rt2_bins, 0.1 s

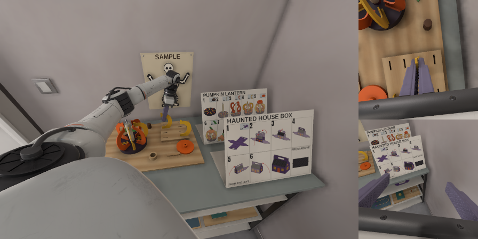R 311 -353 512, 69 46 -57, 48 -87 -12, 128. L 469 578 105, -21 14 -97, 56 83 0, 4. Base. Head 47 36. Camera 129 65 537, 55 60 -58, 74 -68 0

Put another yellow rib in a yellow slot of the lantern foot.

0 128 128 128 128 128 128 0 128 128 148 127 129 127 255 128 128 128 128 128
